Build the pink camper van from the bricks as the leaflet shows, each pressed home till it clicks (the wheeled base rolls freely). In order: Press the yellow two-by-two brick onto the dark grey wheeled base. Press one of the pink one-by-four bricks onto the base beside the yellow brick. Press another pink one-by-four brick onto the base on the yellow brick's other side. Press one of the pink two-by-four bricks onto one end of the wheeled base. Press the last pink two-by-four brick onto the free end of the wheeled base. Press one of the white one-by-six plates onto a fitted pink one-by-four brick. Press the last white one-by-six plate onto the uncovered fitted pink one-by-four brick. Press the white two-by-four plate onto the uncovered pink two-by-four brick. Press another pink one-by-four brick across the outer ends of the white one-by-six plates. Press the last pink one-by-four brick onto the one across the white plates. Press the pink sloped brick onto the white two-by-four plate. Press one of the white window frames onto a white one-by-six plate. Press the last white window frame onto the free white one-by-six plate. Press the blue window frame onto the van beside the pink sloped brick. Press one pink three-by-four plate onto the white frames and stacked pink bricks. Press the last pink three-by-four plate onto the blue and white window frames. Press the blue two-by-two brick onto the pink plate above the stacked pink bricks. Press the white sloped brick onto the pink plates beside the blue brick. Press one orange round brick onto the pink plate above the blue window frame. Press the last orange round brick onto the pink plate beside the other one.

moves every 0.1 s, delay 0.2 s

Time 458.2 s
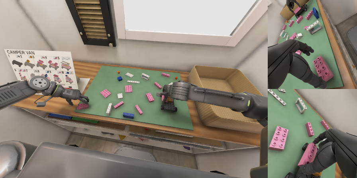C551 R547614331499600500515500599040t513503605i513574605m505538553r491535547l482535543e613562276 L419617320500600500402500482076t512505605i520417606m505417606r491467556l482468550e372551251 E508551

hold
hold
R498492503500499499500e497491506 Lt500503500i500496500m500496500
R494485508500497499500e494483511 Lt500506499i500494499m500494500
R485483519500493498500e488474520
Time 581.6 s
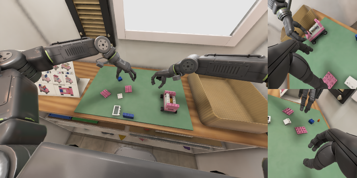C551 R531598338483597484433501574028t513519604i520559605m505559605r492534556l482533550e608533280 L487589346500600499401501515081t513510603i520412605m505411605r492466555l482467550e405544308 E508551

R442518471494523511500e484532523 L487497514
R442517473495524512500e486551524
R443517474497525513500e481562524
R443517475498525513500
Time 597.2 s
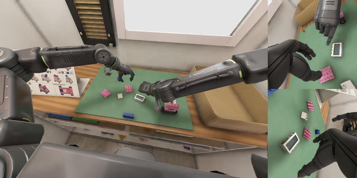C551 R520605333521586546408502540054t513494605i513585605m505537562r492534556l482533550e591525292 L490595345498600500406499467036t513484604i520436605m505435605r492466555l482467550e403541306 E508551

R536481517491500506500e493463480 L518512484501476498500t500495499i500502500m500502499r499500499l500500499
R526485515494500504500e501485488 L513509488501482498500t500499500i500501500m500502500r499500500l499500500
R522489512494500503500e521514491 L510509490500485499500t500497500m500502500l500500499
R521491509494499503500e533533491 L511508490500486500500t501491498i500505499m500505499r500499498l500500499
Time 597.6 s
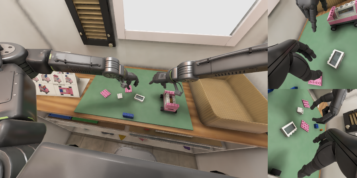C551 R536597340513594532407500537054t513494605i513585605m505537562r492534556l482533550e596511279 L498601338499600500423499436030t513481604i520439605m505439605r492466555l482467550e407539310 E508551

R527491509492498503500 L513510489500484500500t500501500i501500500m500501500r500500501l501500500
R540487515488498504500 L516514486500480500500r500500501
R551483519485497505500 L518517484500477500500t499505501i500498501l500500501
R555483521484496506500 L517519485500478500500
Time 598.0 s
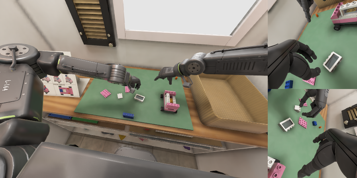C551 R544594344510596525407500537054t513494605i513585605m505537562r492534556l482533550e605518276 L502604335500600500436500423023t513477604i520442605m505442605r491466555l482467549e412541313 E508551

R551484519485496506500 L514517487501482500500e531508513
R542487516488497505500
R530490511491498504500
R517494506 L499501498
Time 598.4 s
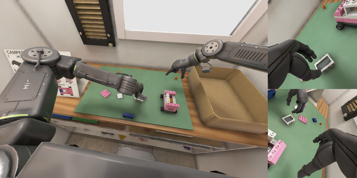C551 R562589350502600507406500533054t513494605i513585605m505537562r492534556l482533550e612531274 L507610330500600500456500410028t512481604i520440606m505441605r491466556l482467550e423546318 E508551

hold
R501499500499500499500 L499500499
hold
hold
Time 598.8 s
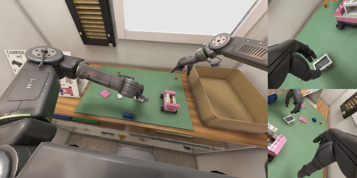C551 R568587353499600501405499532054t513494605i513585605m505537562r492534556l482533550e611533276 L508611330500600500458500409028t512481604i520440606m505441605r491466556l482467550e425546318 E508551

hold
hold
R499499499
R498499499 L498500499
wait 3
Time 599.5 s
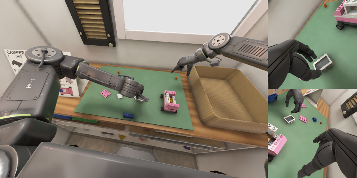C551 R568587353500600500405500532054t513494605i513585605m505537562r492534556l482533550e611533277 L508611330500600500458500409028t512481604i520440606m505441605r491466556l482467550e425546318 E508551

hold
Rt500499500m500500502
Rt500498500i502502500m499502514
Rt500497499i505503499m499512531
Rt500496499i506504499m500538539
Ri505504499m501549528
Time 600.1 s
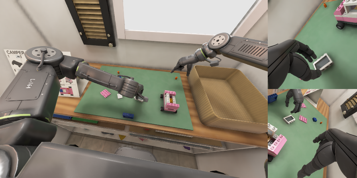C551 R568587353500600500405500532055t513494604i513585605m505536566r492534556l482533550e611533277 L508611330500600500458500409028t512481604i520440606m505441605r491466556l482467550e425546318 E508551

Rm501540512
Rm501522501
hold
Rm500502500 Lt500501500i500499500m500499500
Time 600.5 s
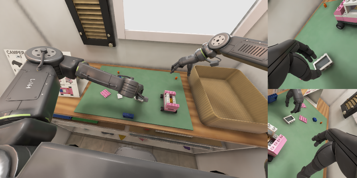C551 R568587353500600500405500532081t513490603i519588605m505582606r492534556l482533550e611533277 L508611330500600500458500409028t512481604i520440606m505441605r491466556l482467550e425546318 E508551

R492502497498501501500i500499500e496498505 L495493502t500506500i500494500m500493500
R481507494494501502500e493502509 L488484506t500512500i500488500m500488500
R467514490488502504500e490510514 L479471512t500516500i500484500m500484500
R455520487484503506500e486514519 L472462516t500518500i500483500m500483500
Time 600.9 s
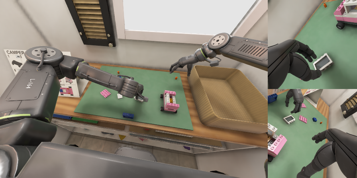C551 R568587353500600500405500532081t512490603i520589604m505589605r492534556l482533550e610533277 L507611330500600500458500409031t512482604i520439606m505439605r491466556l482467550e425546318 E508551

R447525484481503507500e482518523 L468456518t500518499i500485500m500482500
R441527483479503508500i500499501e479524525 L468456518t500514499i500490499m500486500
R439529482478503508500e477529525 L472461516i500493499
R439531481478504509500i500501500e476537525 L477467513500499500500i500496499
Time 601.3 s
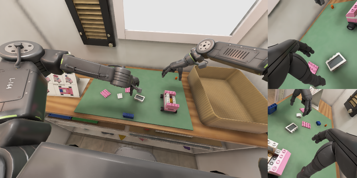C551 R554593348494598483406500535081t513490603i520588604m505589606r492534556l482533550e607536282 L499600335500600500458500409072t512503605i520418606m505418606r491466556l482467550e415539313 E508551

R439532481478504509500i500501500e474540522 L485478508
R440533481478504510500e472544520
R443532482480504509500e472547516 L497495501500500500500
R448531484482503509500e472547511
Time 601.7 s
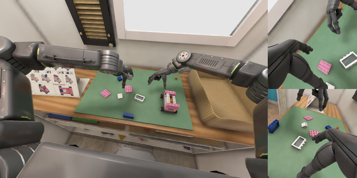C551 R533604342483589459408501538081t513490603i520588605m505589606r492534556l482533550e599547291 L491588340500600500459500409081t512510603i520411605m505410605r491466556l482467550e406534307 E508551

R458528487486503507500e475539508 L500500499
R469524489489502506500e479531505
R481517492493502504500e486523502
R491509496e492513501
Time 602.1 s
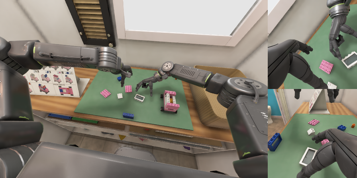C551 R515614336473576441409500542081t513490603i520589604m505589606r492534556l482533550e589562295 L490587340500600500459500409081t512510603i520411604m505410605r491466556l482467550e406533307 E508551

R497503498
hold
hold
hold
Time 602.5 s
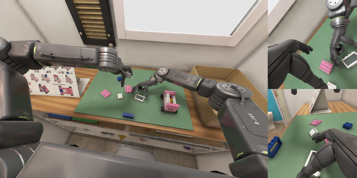C551 R509618334469571436410500543081t513490603i520589604m505589606r492534556l482533550e586568296 L490587340500600500459500409081t512510603i520411604m505410605r491466556l482467550e406533307 E508551

hold
hold
R501499499 L501499499
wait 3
R501500499
Ri499500500m499491500
Ri496500500m499473494
R500499499i494500499m499452472
